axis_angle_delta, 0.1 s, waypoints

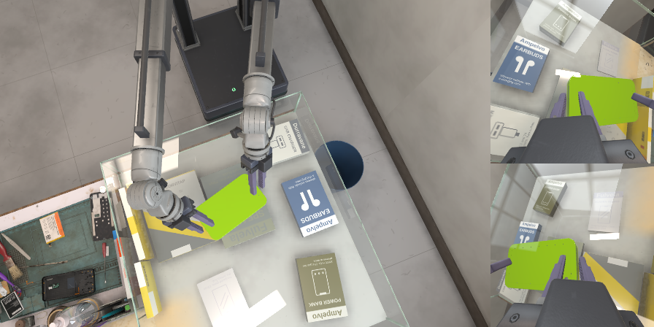R 896 -364 52, 38 35 -86, 15 -94 -32, 26. L 847 -189 51, 49 -14 -86, 34 -88 34, 24. Camera 998 -280 1013, -23 8 -97, 36 93 0

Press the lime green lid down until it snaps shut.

right position: 0.0 0.0 0.0; rotation: 0.88 -0.46 -0.11 0.8
left position: 0.0 -0.1 0.1; rotation: 0.31 -0.76 0.58 0.4
